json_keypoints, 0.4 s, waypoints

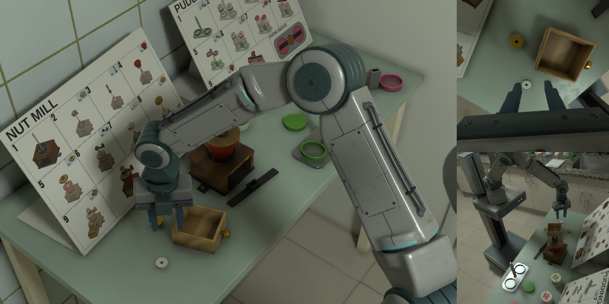R 585 103 94, 0 0 -100, -59 -81 0, 40. Camera -113 550 1095, 54 -47 -70, -67 -74 -1
{"arm": {"points": [584.8, 103.6, 214.3, 602.4, 127.4, 94.2, 566.9, 79.1, 94.4]}}

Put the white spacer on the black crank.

{"arm": {"points": [569.5, 137.8, 161.7, 584.4, 164.4, 41.8, 554.7, 112.4, 41.5]}}
